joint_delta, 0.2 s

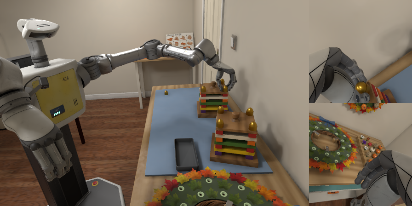R joints 94 95 -71 114 -96 76 -127, 544 -341 260, 0 0 -100, 98 -17 0, 30, tips 15 28 134, 25 73 135, 7 74 135, -11 74 132. L joints 78 73 -74 85 66 -66 60, 773 475 170, 0 0 -100, -92 -40 0, 20, tips 16 -33 133, 24 -69 135, 7 -69 135, -11 -67 132. Torso joints 650. Base. Camera 928 -536 558, -45 79 -42, 88 47 -8

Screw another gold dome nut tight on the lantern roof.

R499499500499500499500501t500500500i500500500 L498516508471616593249485t501486496i499507498m500503499r500502500 B500500500
